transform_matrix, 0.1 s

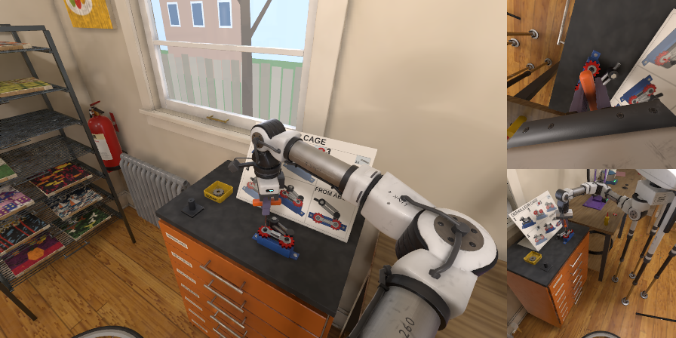R 740 -114 143, 0 0 -100, 100 -6 0, 15. Base. Head -8 33. Camera 258 -12 594, 83 -12 -55, -14 -99 0
matrix: 0.055 0.998 0.004 0.740 0.998 -0.055 0.001 -0.114 0.001 0.004 -1.000 0.143; gripper: 0.015
base: 0.000 0.000 0.000
head: -0.138 0.577

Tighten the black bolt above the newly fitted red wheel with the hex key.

matrix: 0.554 0.832 0.004 0.741 0.832 -0.554 -0.001 -0.114 0.001 0.004 -1.000 0.142; gripper: 0.000
